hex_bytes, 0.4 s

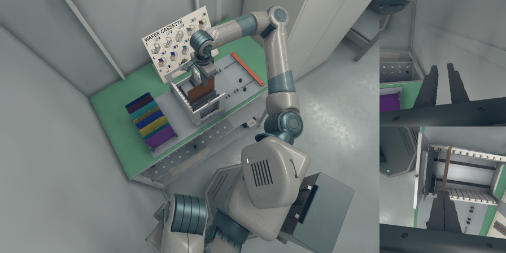R -24 823 552, -1 100 0, -54 -1 84, 0. L -160 645 -62, -40 90 -18, -55 -39 -74, 20. Base. Camera 1948, -11 92 37, 99 12 0

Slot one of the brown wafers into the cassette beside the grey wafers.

8027F2902800800800FFF800800800800800800D7C800800800
